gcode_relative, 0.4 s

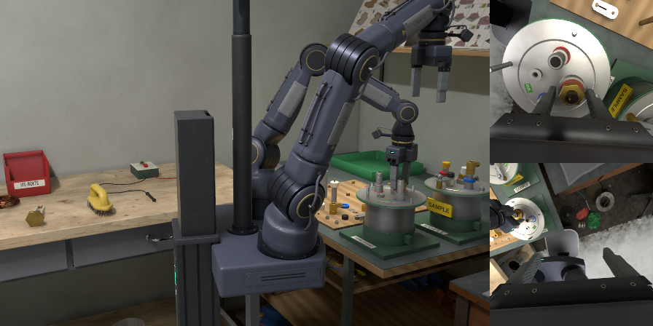R 413 -162 495, 0 0 -100, 0 -100 0, 110. L 485 83 191, 0 0 -100, 85 53 0, 54. Base. Camera -293 -1360 655, 19 95 -25, 98 -20 -1

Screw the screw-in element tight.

T1 G91 G1 X0.1 Y-0.4 Z-0.1
T2 G91 G1 X0.2 Y-0.3 Z0.4 A-0.1 B-0.3 C30.8 S53.5
